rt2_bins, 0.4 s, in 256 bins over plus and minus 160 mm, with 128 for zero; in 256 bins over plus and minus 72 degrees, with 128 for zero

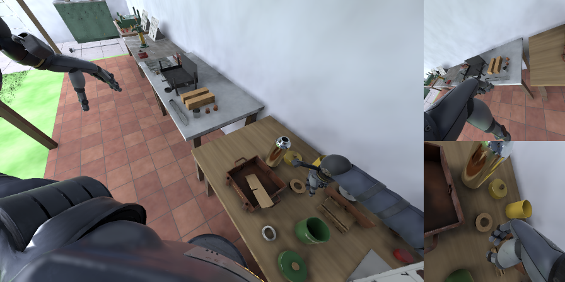R 499 -267 117, -38 -21 -90, 92 -10 -37, 20, tips 15 29 125, 24 64 125, 6 64 125, -10 40 66, -21 39 59. L 343 505 466, 0 0 -100, -100 0 0, 96, tips 15 12 123, 21 -106 124, 4 -106 125, -13 -107 122, -28 -104 102. Base. Head 24 50. Camera 121 31 717, 59 26 -77, 40 -92 0

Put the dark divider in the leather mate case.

0 138 50 122 134 105 101 203 128 128 128 128 128 128 128 128 128 128 128 128 128 128 128 128 128 128 128 128 128 0 128 128 128 128 128 128 128 128 128 128 128 128 128 128 128 128 128 128 128 128
